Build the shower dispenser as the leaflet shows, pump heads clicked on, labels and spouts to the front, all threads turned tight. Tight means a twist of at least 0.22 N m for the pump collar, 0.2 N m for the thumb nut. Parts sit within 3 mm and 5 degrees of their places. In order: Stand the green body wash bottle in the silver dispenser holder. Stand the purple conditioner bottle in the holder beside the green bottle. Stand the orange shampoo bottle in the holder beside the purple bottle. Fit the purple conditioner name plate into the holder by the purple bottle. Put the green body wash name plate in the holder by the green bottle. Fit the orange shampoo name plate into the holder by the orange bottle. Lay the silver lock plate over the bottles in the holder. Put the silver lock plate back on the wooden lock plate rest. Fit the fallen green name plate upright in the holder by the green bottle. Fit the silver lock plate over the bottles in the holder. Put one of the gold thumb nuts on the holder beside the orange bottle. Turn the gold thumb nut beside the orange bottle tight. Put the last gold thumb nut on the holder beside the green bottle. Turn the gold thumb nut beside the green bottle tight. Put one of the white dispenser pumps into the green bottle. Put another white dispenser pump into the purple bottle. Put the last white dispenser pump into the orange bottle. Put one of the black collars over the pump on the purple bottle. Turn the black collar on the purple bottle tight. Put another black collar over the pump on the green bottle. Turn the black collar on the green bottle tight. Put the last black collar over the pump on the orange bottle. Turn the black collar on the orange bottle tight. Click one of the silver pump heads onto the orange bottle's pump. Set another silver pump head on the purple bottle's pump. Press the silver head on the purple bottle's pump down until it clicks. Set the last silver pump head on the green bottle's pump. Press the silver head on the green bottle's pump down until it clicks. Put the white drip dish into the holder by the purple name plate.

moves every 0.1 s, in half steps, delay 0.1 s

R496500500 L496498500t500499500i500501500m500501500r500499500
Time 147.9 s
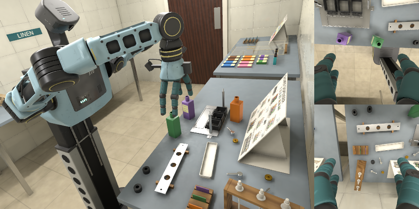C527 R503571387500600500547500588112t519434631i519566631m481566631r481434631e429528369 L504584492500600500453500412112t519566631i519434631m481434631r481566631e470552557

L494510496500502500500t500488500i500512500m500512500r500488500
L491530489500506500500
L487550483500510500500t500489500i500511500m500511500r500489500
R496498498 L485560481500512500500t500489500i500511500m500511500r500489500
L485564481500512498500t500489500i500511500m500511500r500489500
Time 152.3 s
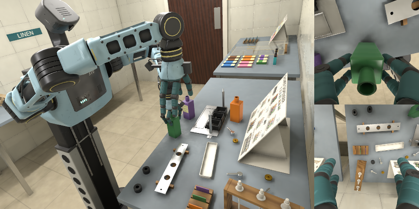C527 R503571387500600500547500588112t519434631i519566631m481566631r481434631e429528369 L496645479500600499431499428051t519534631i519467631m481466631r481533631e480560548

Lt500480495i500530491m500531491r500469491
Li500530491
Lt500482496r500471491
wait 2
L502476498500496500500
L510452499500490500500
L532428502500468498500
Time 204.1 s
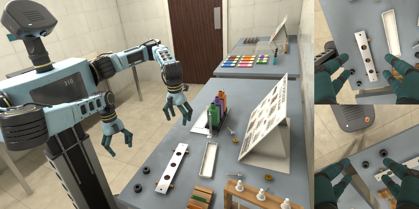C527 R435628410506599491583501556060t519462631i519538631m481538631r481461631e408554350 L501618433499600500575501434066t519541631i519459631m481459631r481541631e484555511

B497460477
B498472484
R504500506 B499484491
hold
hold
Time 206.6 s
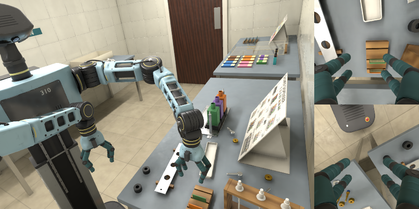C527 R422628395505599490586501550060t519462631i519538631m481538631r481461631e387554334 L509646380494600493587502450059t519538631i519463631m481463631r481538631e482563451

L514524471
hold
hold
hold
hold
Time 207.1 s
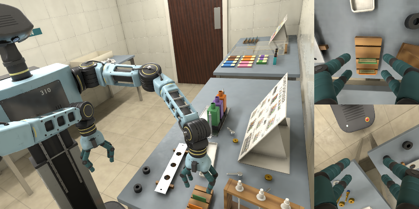C527 R422628395505599490586501550060t519462631i519538631m481538631r481461631e387554334 L512651375495599491589500454059t519538631i519462631m481463631r481538631e481568443

L498522496500502500500
L500544496500504500500
L500558496
L500556498
L498540500
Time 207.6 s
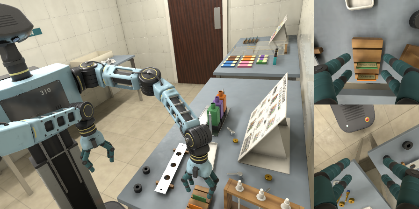C527 R422628395505599490586501550060t519462631i519538631m481538631r481461631e387554334 L512657374494599491588501453059t519538631i519462631m481462631r481538631e480571440

hold
hold
hold
hold
Lt500495500i500505500m500505500r500495500
hold
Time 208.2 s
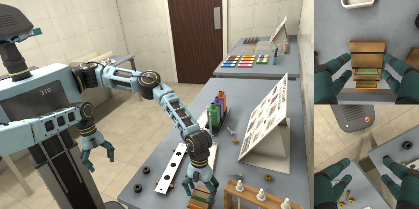C527 R422628395505599490586501550060t519462631i519538631m481538631r481461631e387554334 L513662374495599491588500453059t519538631i519462631m481462631r481538631e478574438

L498498502t500495500i500505500m500505500r500495500
Lt500495500i500505500m500505500r500495500
Lt500499500i500502500m500502500r500498500
Lt500494499i500510498m500510498r500490498
Lt500489498i500517496m500518496r500482496
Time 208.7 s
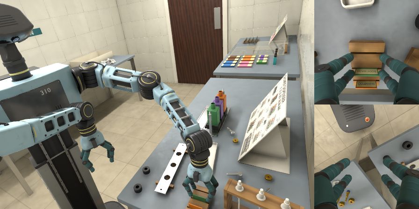C527 R422628395505599490586501550060t519462631i519538631m481538631r481461631e387554334 L513662374495599491588500453046t519531631i519469631m481468631r481532631e478574438

Lt500486497i500522494m500524494r500476494
Lt500503501i500495501m500502500r500498500
Li500488503
Lm500502500
Lm500503500r500496500
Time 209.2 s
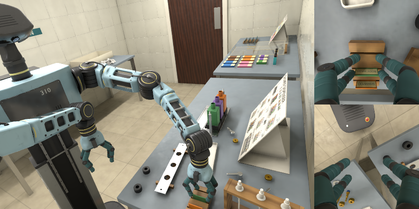C527 R422628395505599490586501550060t519462631i519538631m481538631r481461631e387554334 L513662374495599491588500453033t519526630i519477629m481469631r481532631e478574438

Lm500504500
Lr500495500
Lm500505500r500495500
L498494500m500506500r500494500
L498478502
L498454504r500494499e509470513
L501428520500492500500m500507499r500493499
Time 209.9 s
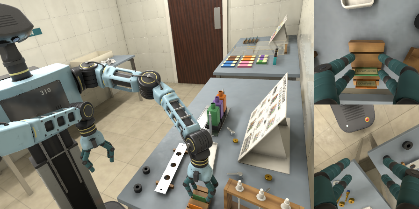C527 R422628395505599490586501550060t519462631i519538631m481538631r481461631e387554334 L513661374495599491588500453042t519529631i519471631m481469632r481531632e479574438

L505410542500484500500
L511404573500472500500m500508498r500493498
L516406599500464500500r500492498
L520414620500456500500m500508498
L524424632500452502500m500509498
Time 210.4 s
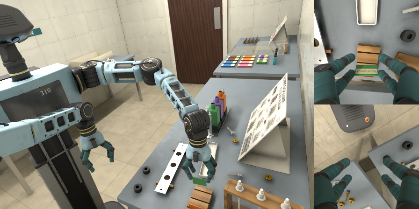C527 R422628395505599490586500550060t519462631i519538631m481538631r481461631e387554334 L515645384497599490593499464042t519529631i519471631m481469631r481531631e483563453

L525434638500448502500r500491498
L525440642500448502500
L527448644502446502500m500509498
L527452646502446502500m500510498r500490498
L527458648502444500500
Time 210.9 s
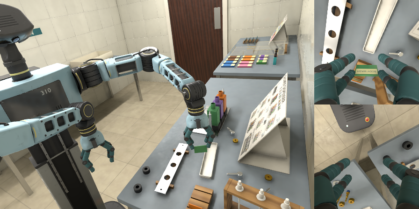C527 R422628395505599490586500550060t519462631i519538631m481538631r481461631e387554334 L521631411500599489600500498042t519529631i519471631m481469631r481531631e479558479

L527462648502444500500r500489498
L529468650502444500500m500511498
L528472652502444502500
L528478652500442500500r500488498
L528484654500442500500m500512498
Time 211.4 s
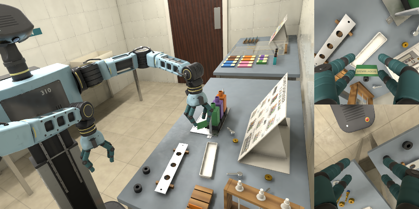C527 R422628395505599490586500550060t519462631i519538631m481538631r481461631e387554334 L527624440504599490593500536042t519529631i519471631m481469631r481531631e469559498

L528490654502442500500
L528500654502442500500
L528512652502444500500m500513498r500487498e468514526
L529528646502446500500e477514519
L524554632502450500500
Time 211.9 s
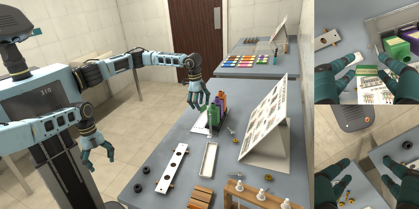C527 R422628395505599490586500550060t519462631i519538631m481538631r481461631e387554334 L533623471507599492572500570042t519529631i519471631m481469631r481531631e460562508

L521582612502458500500r500486497
L513610577502470500500m500514497
L507628545
L503626520
L499612510m500515497r500485497
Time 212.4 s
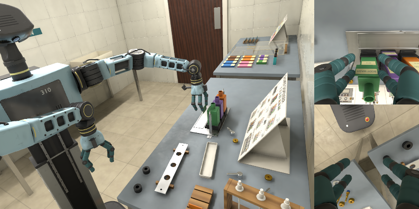C527 R422628395505599490586500550060t519462631i519538631m481538631r481461631e387554334 L537640491508600494551501586042t519529631i519471631m481469631r481531631e461563507

L498576506
hold
L496514500500500496500m500516497r500484497
hold
hold
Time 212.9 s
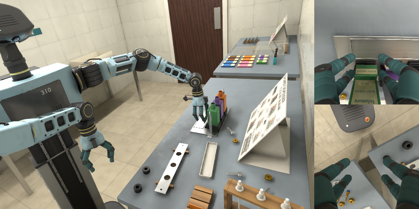C527 R422628395505599490586501550060t519462631i519538631m481538631r481461631e387554334 L538655492509599495550500587042t519529631i519471631m481469631r481530631e466563502

Lm500516496r500484496
L500500498498500502500m500517496
L506506492492500505500r500483496
L511512491488500507500
L509514491490500505500
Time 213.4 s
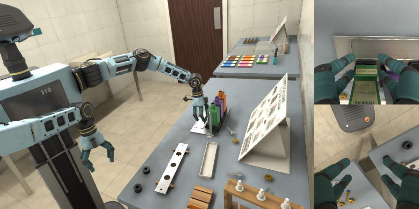C527 R422628395505599490586501550060t519462631i519538631m481538631r481461631e387554334 L538656492508599493550502587042t519529631i519471631m481470631r481530631e467563501

L504512494m500518496
L500508498r500482495
L496504500
Lm500518495
L492498501m500519495
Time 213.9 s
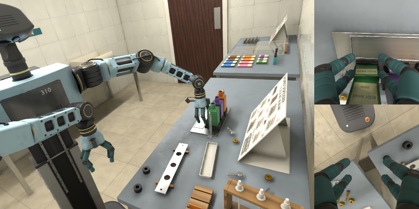C527 R422628395505599490586501550060t519462631i519538631m481538631r481461631e387554334 L540659491506599489550507587042t519529631i519471631m481469631r481530631e471564496

L490498501
L490498503
L494500504r500481495
hold
L500500500m500520494
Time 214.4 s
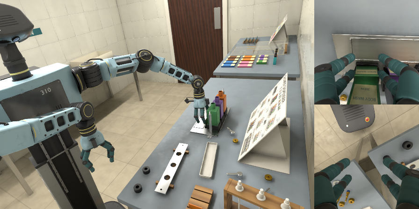C527 R422628395505599490586501550060t519462631i519538631m481538631r481461631e387554334 L539659491506599489549507587042t519529631i519471631m481470631r481530631e470564497

L502502500502500498500
L500502498506500496500
L496504496508500495500r500481495
L494504496508500495500m500522495r500481496
L494504496508500497500r500481496
